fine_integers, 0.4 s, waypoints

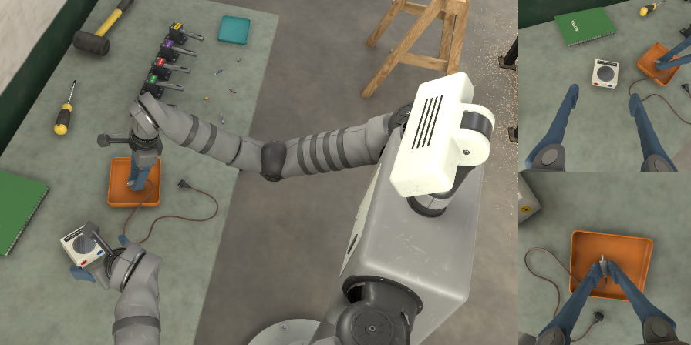R 649 -87 21, 14 12 -98, 65 -76 0, 12. L 589 173 108, 57 -31 -76, -48 -88 0, 102. Camera 194 583 1157, 12 -58 -80, -94 -34 10
64863,-8734,2068,-28737,-10699,-2750,1225,58884,17261,10788,27143,-6892,9946,10234

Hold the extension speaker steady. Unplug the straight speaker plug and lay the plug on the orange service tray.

64865,-8721,1990,-28708,-10742,-2758,2838,58945,17268,10819,27229,-6764,9922,10234
